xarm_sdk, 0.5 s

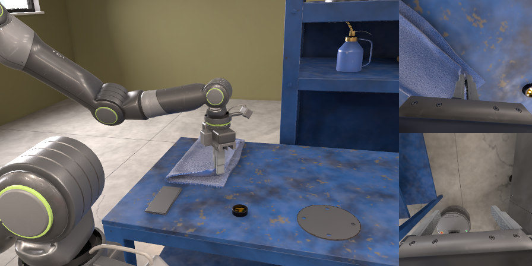R 641 -234 114, 0 0 -100, 0 -100 0, 110. L 615 399 32, 0 0 -100, 63 -78 0, 4. Camera 830 -433 453, -29 89 -35, 96 29 -4
right.set_servo_cartesian([641.3, -234.4, 113.6, 179.9, 0.1, 0.0])
right.set_gripper_position(850)
left.set_servo_cartesian([614.6, 398.7, 32.2, -179.8, 0.2, 38.7])
left.set_gripper_position(31)

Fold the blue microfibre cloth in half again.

right.set_servo_cartesian([641.0, -234.2, 113.9, 179.9, 0.1, 0.0])
left.set_servo_cartesian([620.8, 395.1, 24.0, -180.0, -0.2, 36.8])
left.set_gripper_position(0)
